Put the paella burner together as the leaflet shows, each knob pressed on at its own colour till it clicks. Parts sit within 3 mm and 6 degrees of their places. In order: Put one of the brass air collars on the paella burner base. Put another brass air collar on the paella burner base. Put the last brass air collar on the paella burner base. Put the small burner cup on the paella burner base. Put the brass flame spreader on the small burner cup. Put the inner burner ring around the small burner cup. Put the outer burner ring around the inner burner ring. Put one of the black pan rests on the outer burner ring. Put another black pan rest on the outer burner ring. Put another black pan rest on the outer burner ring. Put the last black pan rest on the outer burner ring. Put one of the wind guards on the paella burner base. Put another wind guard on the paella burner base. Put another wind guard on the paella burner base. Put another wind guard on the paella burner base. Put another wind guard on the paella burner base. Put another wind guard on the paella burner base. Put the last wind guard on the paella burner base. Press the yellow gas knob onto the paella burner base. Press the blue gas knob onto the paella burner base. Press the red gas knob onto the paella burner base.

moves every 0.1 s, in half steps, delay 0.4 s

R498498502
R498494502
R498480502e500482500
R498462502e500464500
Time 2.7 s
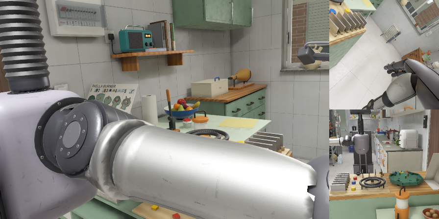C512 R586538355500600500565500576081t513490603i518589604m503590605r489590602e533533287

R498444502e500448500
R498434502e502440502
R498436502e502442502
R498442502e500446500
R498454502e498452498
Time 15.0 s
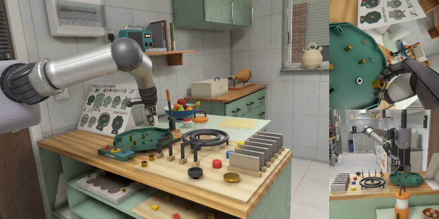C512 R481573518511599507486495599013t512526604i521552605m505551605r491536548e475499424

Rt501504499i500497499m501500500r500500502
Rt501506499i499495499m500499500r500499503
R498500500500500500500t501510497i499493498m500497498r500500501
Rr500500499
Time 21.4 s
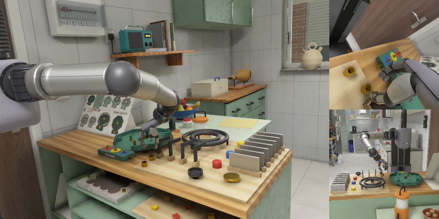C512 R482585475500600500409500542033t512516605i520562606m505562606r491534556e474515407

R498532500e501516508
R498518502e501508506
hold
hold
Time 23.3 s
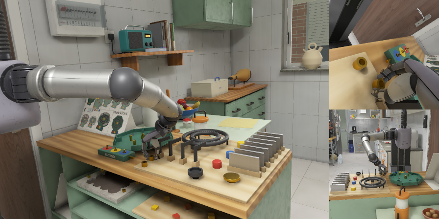C512 R482595475500600500409500541017t513524605i520554606m505554605r491534555e475519410

R483420529500504500500t502516494i499490497m501493497r500500498
R468414559500508500500t502514496i498492498m501495498r500500498
R453422592500512500500t501511497i498493498m500496499r500500498
R441440619500516500500t501509498i499494498m500497499r500501498
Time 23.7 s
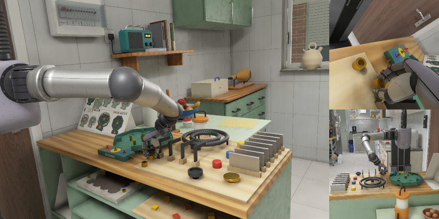C512 R483594475500600500409500541013t513526604i520553605m504552605r491534552e475518409

R433460634500520502500t500507498i499495498m500497499r500501498
R429478640500522502500t500505499i499496499m500498499e511490593
R427494640502522500500t500504499i499497499m500499499r500501499e507498603
R429508638502520500500t501506499i499496499m500498499r500501500e500504610
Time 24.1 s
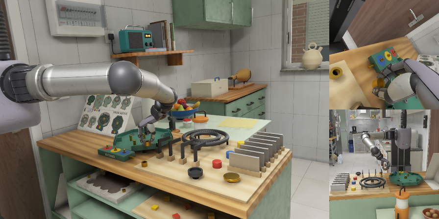C512 R479581483500600500411500545014t513526604i520553606m505552605r491534550e475514411

R432520630502520500500t501507498e494510610
R444532609502516500500t501509497i499494498m500497499
R459542575502512500500r500501499
R476540540t501510497m500496499
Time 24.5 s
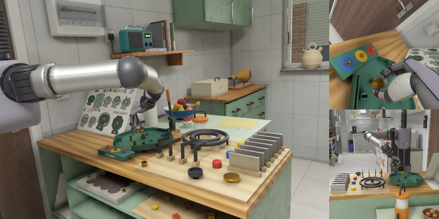C512 R467576506500600499416500555015t512525604i520553606m505552605r491535548e477512426

R491526515t501514496i499492497m500494498
Rt502517495i499490497m500493497
hold
Rt502516495
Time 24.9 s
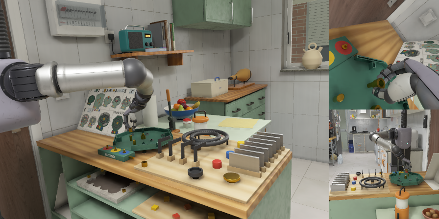C512 R457580525499600500422500563015t513525604i520553605m505552605r491536548e475513442

Rt502514496i498492498m499494498
Rt502511497i498493498m499496499
Rt501509497i498494498
Rt501507498i499495498m500497499
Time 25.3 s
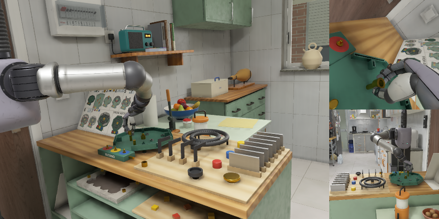C512 R456584527499600500423499564014t513526604i520553605m506552605r491537547e475515445

R496500500t501506499m500498499
Rt501506499
Rt501508498
Rt501509498i499495499
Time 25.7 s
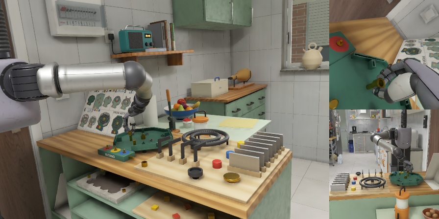C512 R456584527499600500423499564014t513526604i520553606m505552605r491537547e475515445

hold
hold
R496498500500500498500
R496500502500500496500t500506498i500495498
